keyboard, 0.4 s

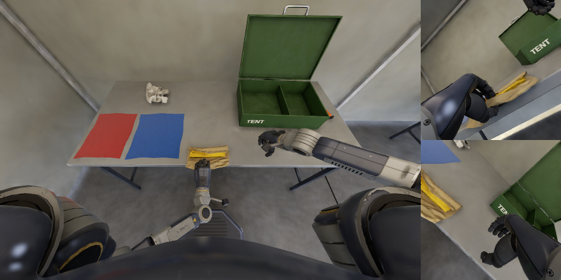R 252 576 324, 1 100 -5, -20 5 98, 50, tips 15 14 124, 21 79 125, 4 79 125, -13 80 122, -28 81 109. L -20 697 288, 1 64 77, -1 77 -64, 20, tips 15 -29 124, 21 -63 125, 4 -65 125, -12 -63 122, -28 -65 109. Base. Head 0 57. Camera 724, 0 84 54, 100 0 0

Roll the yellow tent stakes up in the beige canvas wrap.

L> f4 s3 x12 thumb 1 -6 0 index 0 5 0 middle 0 5 0 ring 0 4 0 little 0 3 0
